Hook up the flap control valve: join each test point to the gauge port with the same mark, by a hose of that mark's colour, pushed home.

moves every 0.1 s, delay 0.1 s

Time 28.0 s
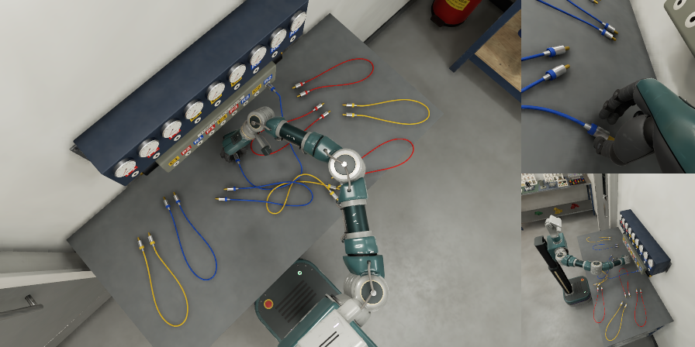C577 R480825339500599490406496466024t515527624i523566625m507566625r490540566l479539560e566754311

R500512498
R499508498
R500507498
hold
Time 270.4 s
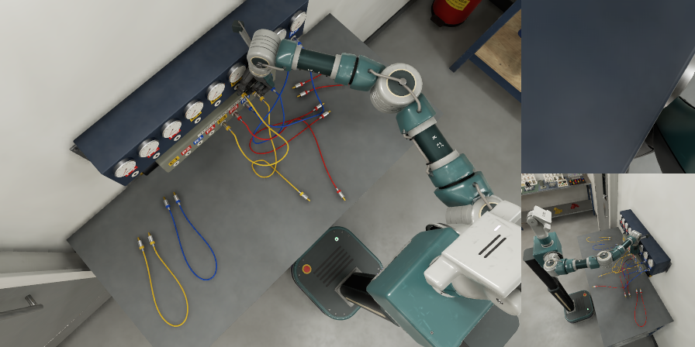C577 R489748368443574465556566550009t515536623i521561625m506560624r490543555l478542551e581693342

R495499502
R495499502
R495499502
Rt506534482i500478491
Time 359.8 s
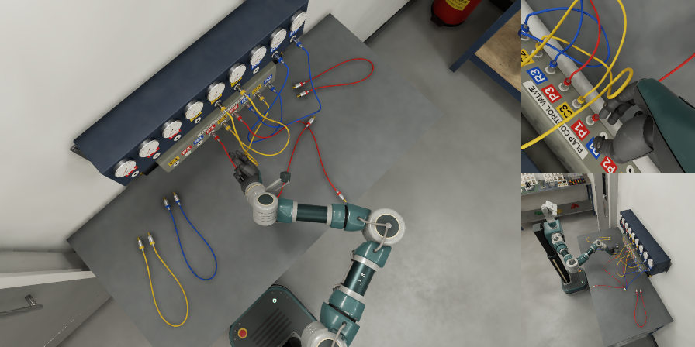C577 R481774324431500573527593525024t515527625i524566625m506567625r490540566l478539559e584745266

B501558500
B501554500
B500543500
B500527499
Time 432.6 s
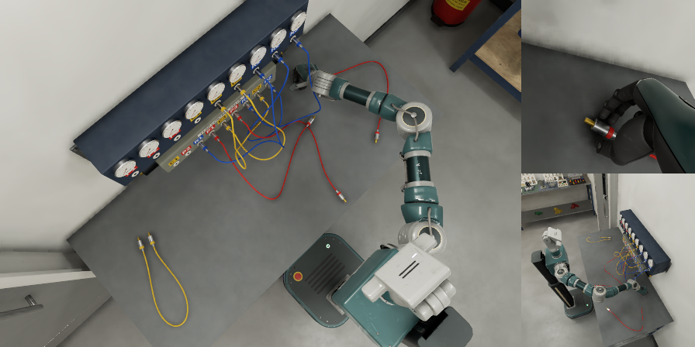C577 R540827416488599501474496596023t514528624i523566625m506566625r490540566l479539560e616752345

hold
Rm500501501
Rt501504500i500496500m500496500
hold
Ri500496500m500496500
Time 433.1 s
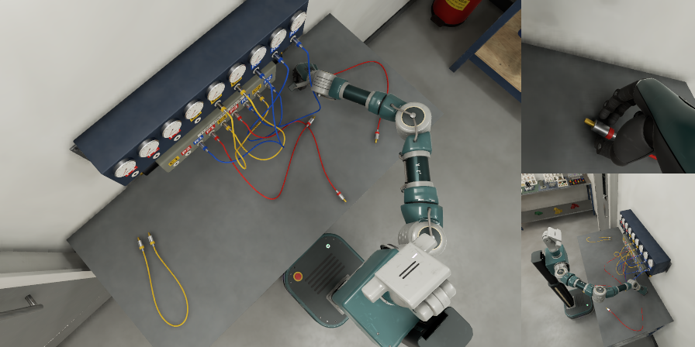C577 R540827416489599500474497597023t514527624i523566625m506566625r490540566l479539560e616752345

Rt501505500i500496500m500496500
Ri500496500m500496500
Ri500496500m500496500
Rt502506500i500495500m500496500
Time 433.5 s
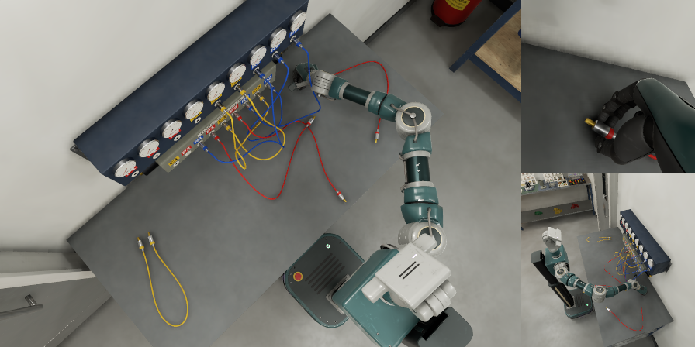C577 R540827416488599500474497597017t513528624i524560625m506560625r490540566l479539560e616752345

Ri500495500m500496500
Rt502502500i500495500m500496500
Rt502512496i499496498m500497498l500500499
Rt503523492i498492496m499493496r500500497l500500497
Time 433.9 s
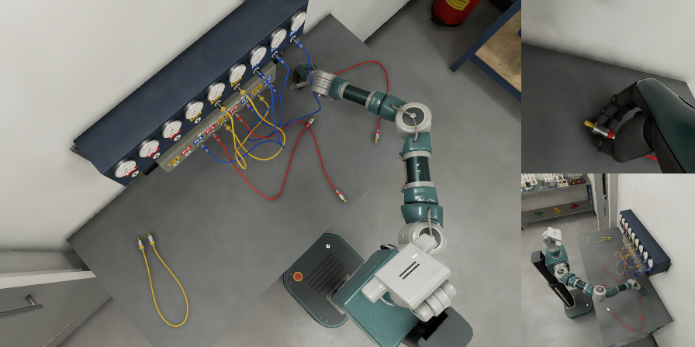C577 R540827416488599500474497597013t513528625i524556626m506557625r490540566l479539560e616752345

Rt505533487i497489494m499490494
R501503499t504530489r500500497
R502496499i498488495m499489494r500500497l501501498
R505489497l501501498
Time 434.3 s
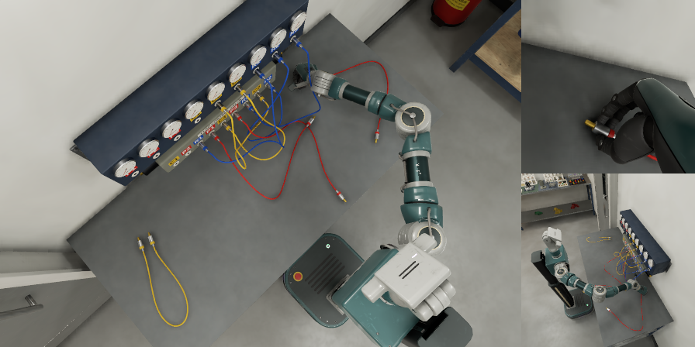C577 R540827416489599500474497597010t514531624i523556625m506556624r490540563l479539557e616752345

R511481494t504527489i498487495m499488494r500500497l501501498
R521475487r500500497l500500498
R531471482
R538471477t503520494i498490496m501491496r500501497l500500498
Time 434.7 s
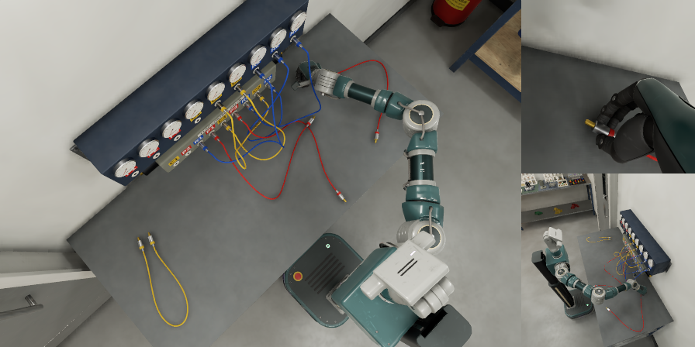C577 R544822414489599501474496597010t514532624i524557625m505557625r490540560l479540554e622749345

R540472475t503521492i498489495m501490495l500500498
R540474473t503524491i497487495m500488494l500501498
R540475472t504527489i497487494m499487493r499501499
R540476471499506500500r499502499
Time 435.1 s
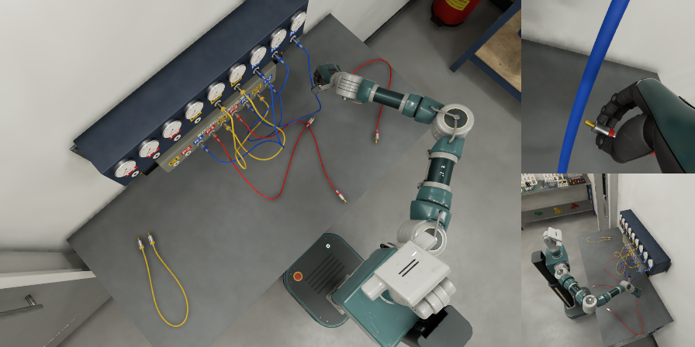C577 R559810405488599501474496597010t514532624i524557625m507557625r491541557l479541552e643745340

R539477471499516500500i498486494l500501499
R536479472499525499500
R532480474498529499500
R529481476498531499500
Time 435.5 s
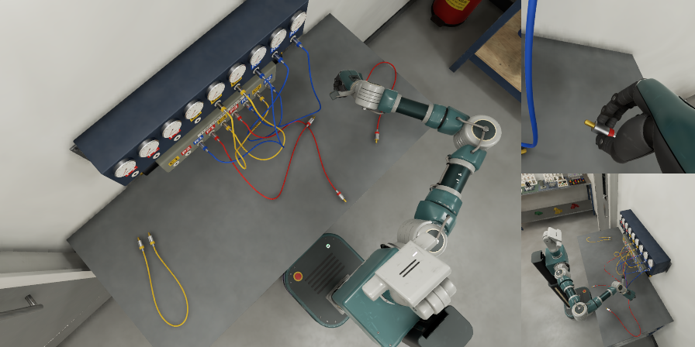C577 R575802394489599503492496600010t514532624i524556625m508557625r490542556l478542551e658746332

R528482477498532499500
R526482477498532500500
R526481476498532500500
R525479475498531500500
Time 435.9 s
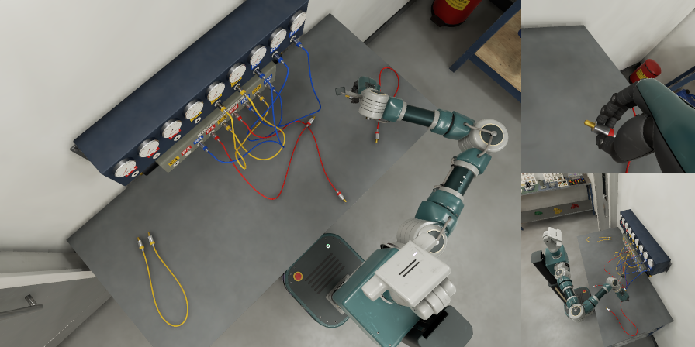C577 R586794386490599505534498594010t514532624i524556625m508557625r490542556l478542551e661746330

R523478476499528499500e500494499
R518479479499522499500
R513482482499515499500
R508487487499509500500
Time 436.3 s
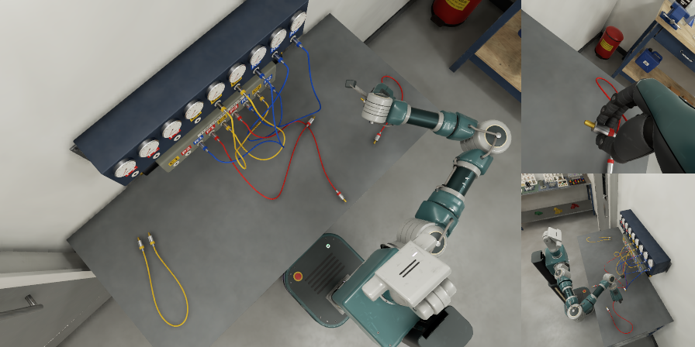C577 R596786377492599508566500575010t514532624i524556625m508557625r490542556l478542551e662744329

R504493493i497488495m497486493r500501500
R501497497499502500500t504520494i498491497m497490495
Rt504519494m498490495
R499499499
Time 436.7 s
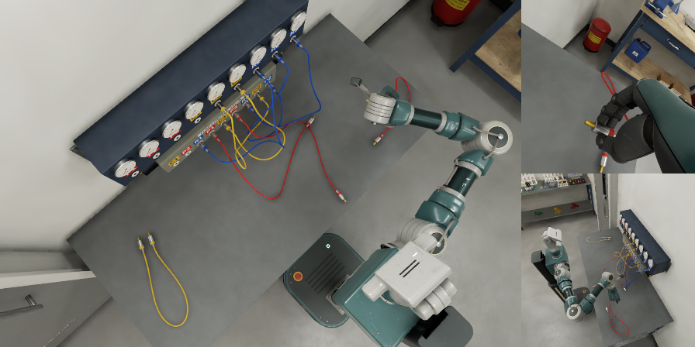C577 R598783374492599508572500569010t514532624i523557625m506557625r490543556l478542551e662744329

hold
hold
hold
hold
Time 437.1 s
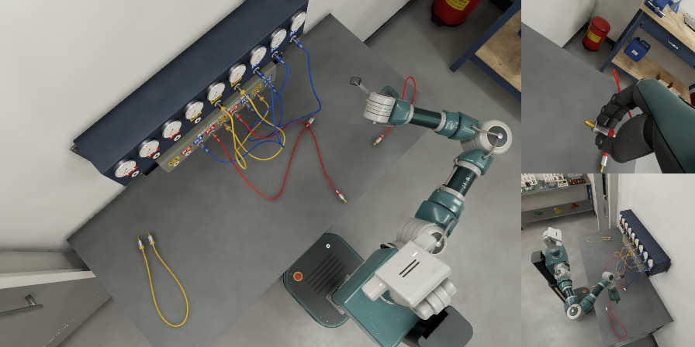C577 R598783374492599507573501569010t514531624i524557625m506557625r490543556l478542551e662744329

B500503500
B500509500
B500518500
B500526500
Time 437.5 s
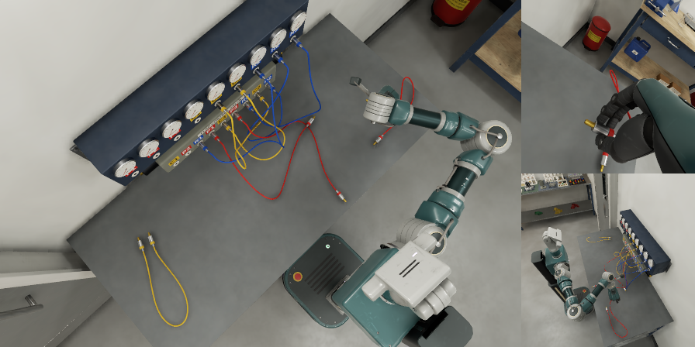C577 R597783374492599507573501569010t514531624i524557625m506557625r490543556l478542551e661744328

B500535500
B500542500
B501550500
B501555500
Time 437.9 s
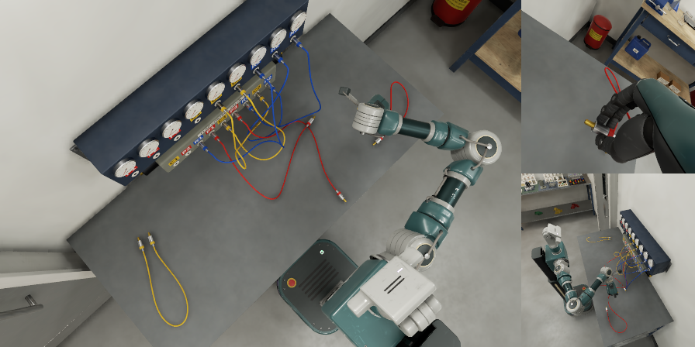C577 R588783365492599507573501569010t514531624i524557625m506557625r490543556l478542551e652744320

B501561500
B500566500
Rt502519493 B500570500
B501573500
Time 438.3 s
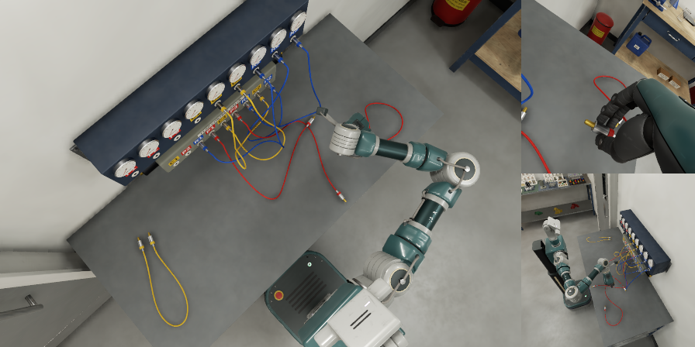C577 R570783349492599507573501569010t514531624i524557625m506557625r490543556l478542551e634744304

B501576501
B501578500
B501578500
B501577500
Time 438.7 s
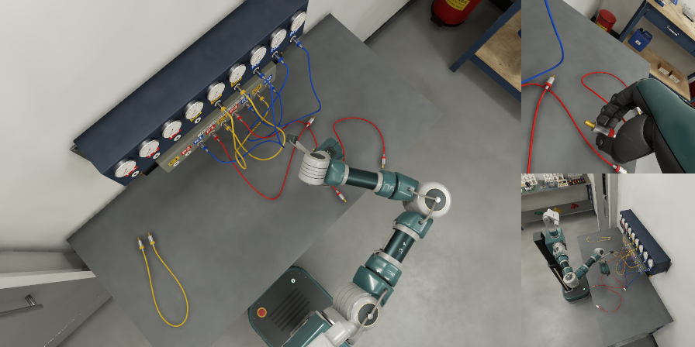C577 R548783328492599507573501569010t513531624i524556625m506557625r490543556l478542551e612744283

B501576501
B500574500
B500572500
B500568500
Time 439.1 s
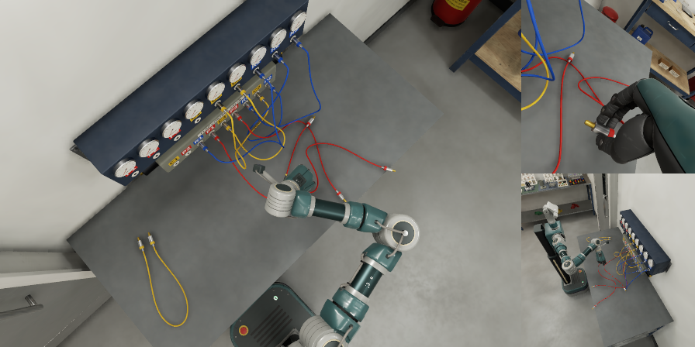C577 R526783307492599507573501569010t513531624i524556625m506557625r490543556l478542551e590744262

B501563500
R500500499 B501557500
B501551500
B500544500
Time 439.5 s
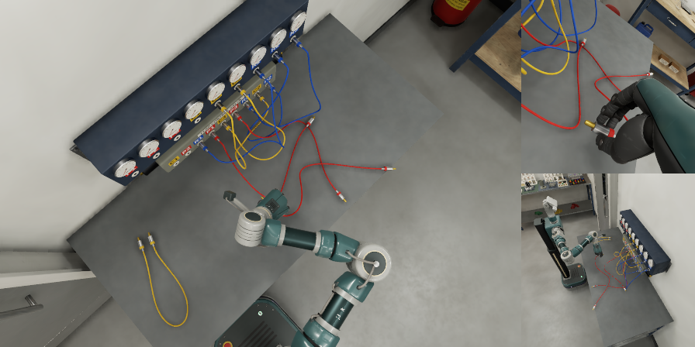C577 R507783289492599507573500569010t513531624i524556625m506557625r490543556l478542551e572744244

B500537500
B500529500
B500521500
B500512500
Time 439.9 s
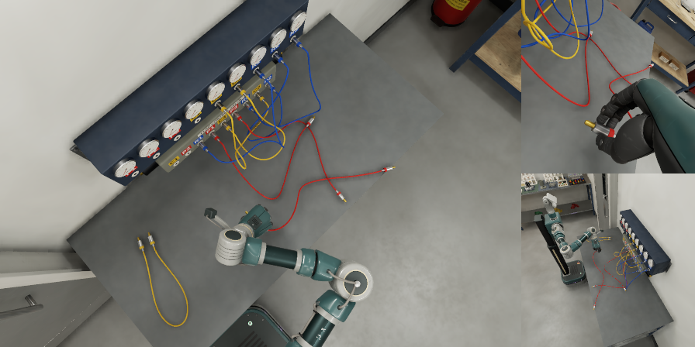C577 R496783278492599507573501569010t513531624i524556625m506557625r490543556l478542551e560744233

hold
hold
hold
hold
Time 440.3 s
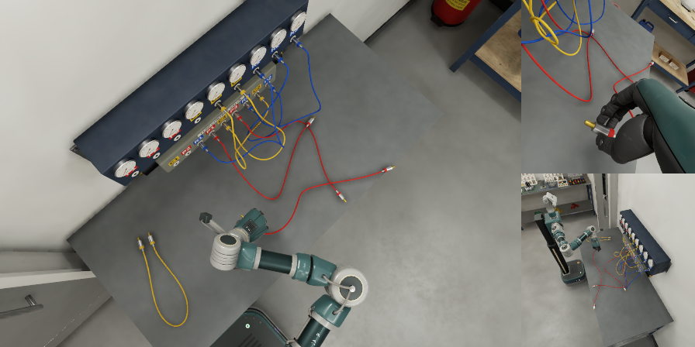C577 R494783276492599507573501569010t513531624i524556625m506557625r490543556l478542551e558744231

hold
hold
hold
hold
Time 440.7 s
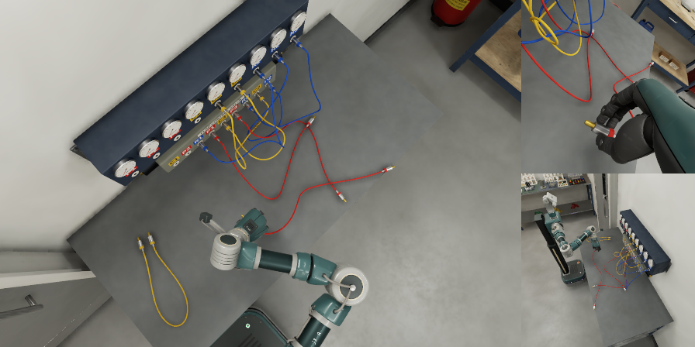C577 R494783276492599507573501569010t513531624i524556625m506557625r490543556l478542551e558744231

R491499508502500498500
R481499518505500495500
R470500528510501491500
R465500532513501487500
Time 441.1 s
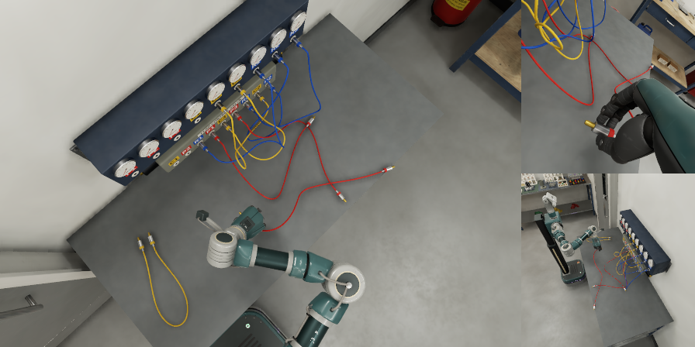C577 R491783280495599510572497569010t513531624i524556625m506557625r490543556l478542551e554742234

R464501533515501486500t503520494i498490496m499489495
R465502531515501485500t504523492i498488495m499488494e445490519
R467504531515502485500t504525491i497487495m499487493e442487515
R466504533515502486500t504527490m500487493e440489511
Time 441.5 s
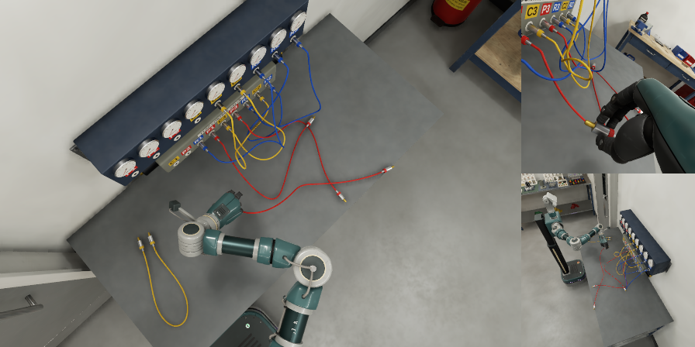C577 R476784296516594530570468564010t513531624i524556625m506557625r490543556l478542551e527737244

R467506533514501488500
R469508530511500491500i498487494
R476508524506500494500
R482507518
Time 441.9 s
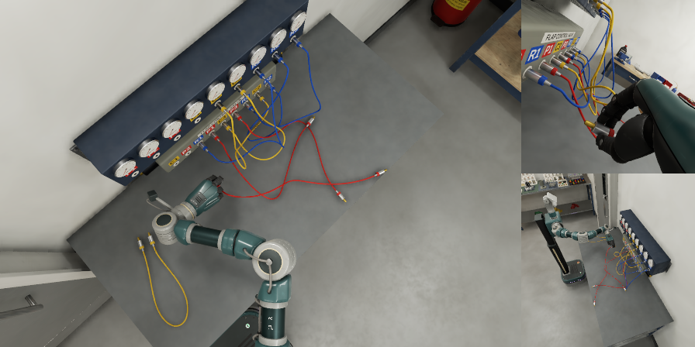C577 R465786308530585543565449557010t513531624i523556625m507557624r490543556l478542551e510736246

R491504509501500500500
Rt504524491i497490496m498488494
Rt504519494i498492497m498490495
hold
